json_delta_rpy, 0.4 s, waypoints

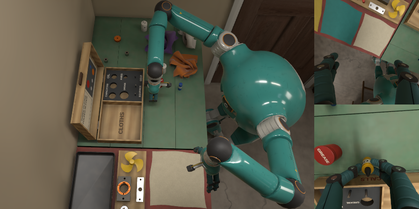R 467 -183 802, 1 0 -100, 34 94 0, 18, tips 0 -18 145, 12 17 146, -12 18 146. L 445 297 1095, 0 0 -100, 0 -100 0, 126, tips 0 75 145, 12 -74 147, -12 -74 147. Base. Camera 722 465 2126, -17 -40 -90, -95 32 4

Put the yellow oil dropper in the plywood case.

{"right": {"position": {"x": 0.4, "y": 0.2, "z": 16.5}, "grip": 0.02, "thumb": {"thumb_x": 0.0, "thumb_y": 12.3, "thumb_z": -4.5}, "index": {"index_x": 0.0, "index_y": -9.9, "index_z": -3.0}, "middle": {"middle_x": 0.0, "middle_y": -11.0, "middle_z": -3.0}}}
